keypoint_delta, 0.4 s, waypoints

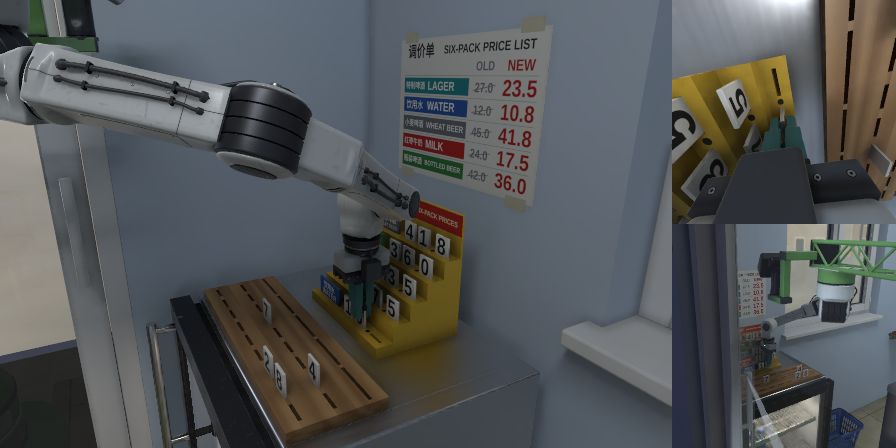R 42 436 832, -1 100 1, -89 0 -45, 10. Base. Camera 492, 0 30 95, 100 1 0

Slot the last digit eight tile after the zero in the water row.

R479458469504499503496499499 B500500500
